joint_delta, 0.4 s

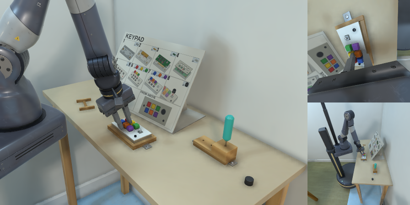R joints 49 38 128 106 8 -39, 293 -221 847, 28 -13 -95, -86 41 -31, 25. Torso joints 533. Camera -389 -670 1308, 81 40 -43, 45 -89 1

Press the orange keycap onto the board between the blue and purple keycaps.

R490473485116496896482
